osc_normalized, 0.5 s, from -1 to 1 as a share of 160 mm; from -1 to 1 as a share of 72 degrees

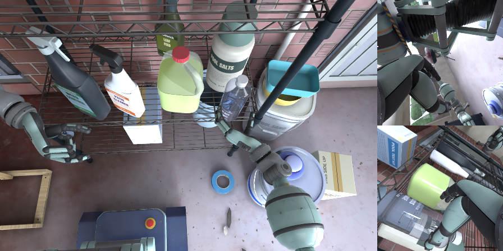R 573 -423 127, 99 -10 -8, 10 99 4, 96, tips 15 -9 124, 21 103 125, 4 103 125, -13 104 121. L 458 8 230, 7 -92 -38, 100 8 -1, 35, tips 15 -12 124, 15 -82 125, 6 -43 74, -10 -40 66. Camera 261 -227 793, 38 -6 -92, -6 -100 4

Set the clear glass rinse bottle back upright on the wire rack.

[0.349, -0.037, -0.055, 0.000, 0.000, 0.000, -0.99, 0.000, 0.000, 0.000, 0.000, 0.000, 0.000, 0.000, 0.000, 0.000, 0.000, 0.000, 0.000, 0.000, 0.000, 0.000, 0.000, 0.000, 0.000, 0.27, 0.000, 0.000, 0.000, 0.000, 0.000, 0.000, 0.000, 0.000, 0.000, 0.000, 0.000, 0.000]
